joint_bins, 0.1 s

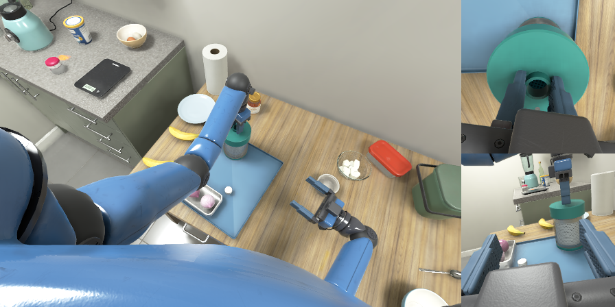R joints 29 -10 83 96 -98 -106, 402 -144 213, 39 91 13, 92 -39 1, 94. L joints -9 32 69 0 -101 156, 617 136 186, 0 0 -100, 53 85 0, 30. Torso joints 768. Base. Camera 94 17 917, 48 13 -87, 26 -97 0

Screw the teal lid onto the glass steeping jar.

128 128 128 128 128 128 255 128 128 125 128 131 128 0 128 128 128 128
